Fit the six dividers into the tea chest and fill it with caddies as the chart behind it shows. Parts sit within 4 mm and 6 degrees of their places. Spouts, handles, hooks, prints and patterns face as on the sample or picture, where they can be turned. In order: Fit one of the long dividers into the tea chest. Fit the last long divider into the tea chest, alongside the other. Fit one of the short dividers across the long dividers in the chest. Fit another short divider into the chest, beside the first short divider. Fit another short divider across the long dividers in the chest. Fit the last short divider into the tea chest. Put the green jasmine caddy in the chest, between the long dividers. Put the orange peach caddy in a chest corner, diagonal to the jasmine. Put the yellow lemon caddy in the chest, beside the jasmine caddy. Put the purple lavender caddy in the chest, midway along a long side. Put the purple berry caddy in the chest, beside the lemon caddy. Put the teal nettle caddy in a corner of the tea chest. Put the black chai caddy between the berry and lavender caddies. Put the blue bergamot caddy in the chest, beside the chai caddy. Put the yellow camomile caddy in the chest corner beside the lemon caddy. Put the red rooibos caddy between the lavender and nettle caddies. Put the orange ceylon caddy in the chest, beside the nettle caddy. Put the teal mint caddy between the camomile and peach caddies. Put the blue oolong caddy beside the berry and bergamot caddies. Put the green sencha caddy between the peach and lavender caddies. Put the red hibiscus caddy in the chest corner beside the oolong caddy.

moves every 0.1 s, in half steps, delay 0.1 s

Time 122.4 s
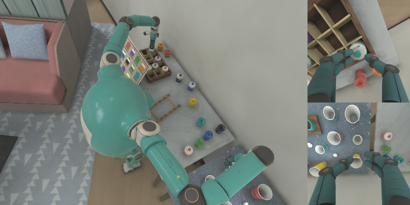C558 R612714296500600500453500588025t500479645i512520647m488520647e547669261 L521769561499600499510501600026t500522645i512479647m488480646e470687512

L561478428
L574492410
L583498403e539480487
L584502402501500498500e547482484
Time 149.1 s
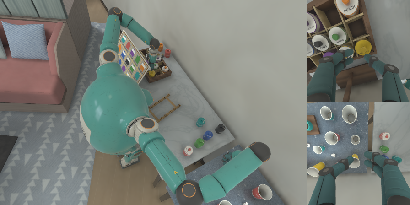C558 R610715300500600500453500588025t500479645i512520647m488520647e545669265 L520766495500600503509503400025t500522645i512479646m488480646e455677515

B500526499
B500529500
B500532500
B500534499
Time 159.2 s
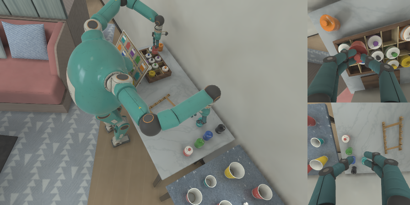C558 R576714363500600500453500589025t500479645i512520647m488520647e511669328 L527757547500600502517502402008t500512645i512487646m488487646e459681570

hold
hold
L499508497499500497500
L500518496497500496500
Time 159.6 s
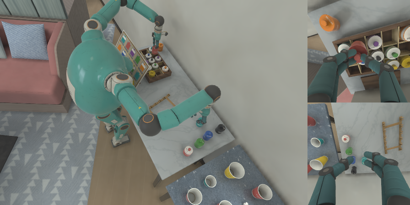C558 R576714363500600500453500589025t500479645i512520647m488520647e511669328 L527758547500600502517502402008t500512645i512487646m488487646e459681570

L500526496497500496500e499506502
L501532498
L500540500
L500546500
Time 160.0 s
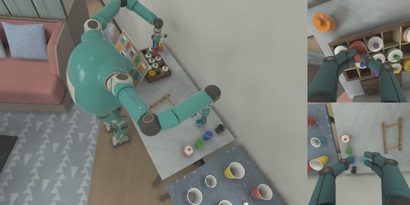C558 R576714363500600500453500589025t500479645i512520647m488520647e511669328 L528764546502600501517501402008t500512645i512487646m488487646e459683570

L500544500
L500540500t500493497i500507497m500505498
L498530499t500498499i500502499m500502499
L500518500t500501500i500499500m500499500
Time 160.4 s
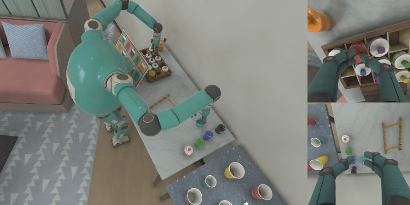C558 R576714363500600500453500589025t500479645i512520647m488520647e511669328 L528773546502600501517501402008t500512645i512487646m488487646e461688570

Lt500502500i500498500m500498500
Lt500503500i500496500m500497500
Lt500504500i500495500m500495500
Lt500508500i500494500m500493500
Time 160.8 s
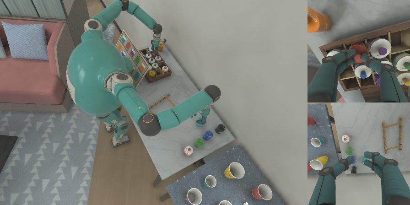C558 R576714363500600500453500589025t500479645i512520647m488520647e511669328 L528775546502600501517501402013t500514645i512484646m488485646e461689570

Lt500509500i500497500m500495500
Lt500509501
L500486500t500507501m500499501
L500462500t500502501
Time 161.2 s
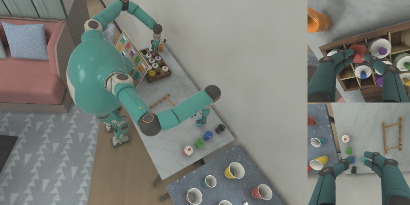C558 R576715363500600500453500589025t500479645i512520647m488520647e511669328 L527775546502600501517501402026t500523645i512480646m488480646e461689570

L507450513500490500500t500498500
L513452531500476500500
L521468551500452500500t500497500
L527484566500430500500e510494494
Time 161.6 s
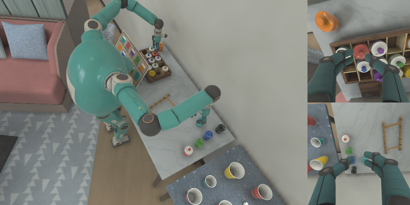C558 R576714363500600500453500589025t500479645i512520647m488520647e511669328 L529765550502600501530501404026t500523646i512480646m488479647e460685570

L530498572499416502500
L532504573499410502500
L530510572500410500500
L529512569501412498500
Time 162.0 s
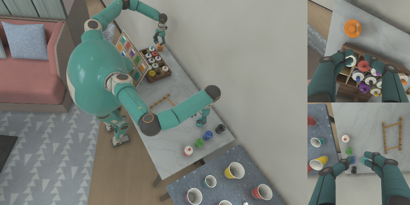C558 R576714363500600500453500589025t500479645i512520647m488520647e511669328 L535765564500600500575500433025t500521646i512480646m488479647e463686569

L524516562500426500500
L520520549500448500500
L514514530501472498500
L505506512501490498500
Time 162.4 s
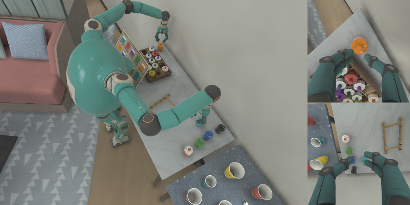C558 R576714363500600500453500589025t500479645i512520647m488520647e511669328 L540768577500600500599500484025t500521646i512480646m488479647e469691565

hold
hold
L502512501
L505526503
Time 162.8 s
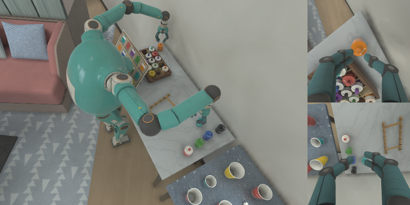C558 R576714363500600500453500589025t500479645i512520647m488520647e511669328 L541769578500600500599500486025t500521646i512480646m488479647e469692565

L506534501
L504534500t500495500i500503501m500505500
L502528501i500504501
L500518500t500495500i500505500m500506500
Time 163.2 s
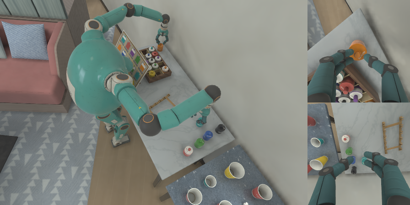C558 R576714363500600500453500589025t500479645i512520647m488520647e511669328 L542775578500600500599500486024t500521646i512480646m488480647e471696564

L500508500t500495500i500506500m500506500
Lt500495500i500506500m500506500
Lt500495500i500506500m500506500
Lt500499500i500501500m500503500
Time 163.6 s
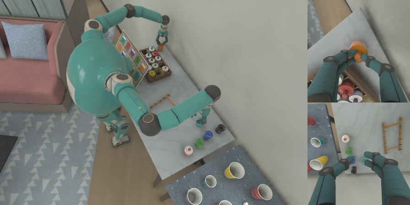C558 R576714363500600500453500589025t500479645i512520647m488520647e511669328 L542777578500600500599500486010t500514646i512487647m488487647e471698563

Lt500495498i500504498m500503498
Lt500491496i500507497m500506497
L500498500t500488495i500509496m500508496
L500478500t500489495
L500454500500506500500t500489495i500509496m500509496
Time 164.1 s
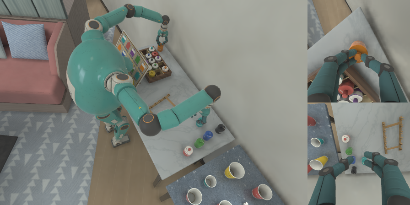C558 R576715363500600500453500589025t500479645i512520647m488520647e511669328 L542777578500600500599500485008t500513645i512487647m488488647e471698563

L496434498500518500500m500509497
L494426495499534502500
L487424491501552503500
L481428485501568503500e475450514
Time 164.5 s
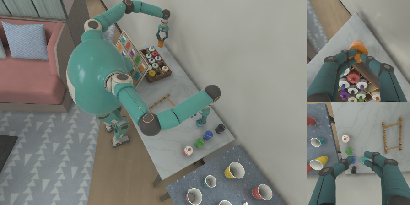C558 R576714363500600500453500589025t500479645i512520647m488520647e511669328 L541763578500600500595500468007t500512645i512488647m488488647e469691565

L469436477499578502500
L460450468499582502500
L448466462499582502500
L439482457499582502500
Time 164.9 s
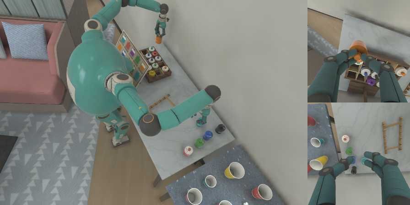C558 R576714363500600500453500588025t500479645i512520647m488520647e511670328 L534751572500600501562501421007t500512645i512488647m488488647e461681569

L438492454499584502500
L439498453499584502500
L437502452499582502500e451490515
L436504453500580500500e451488513
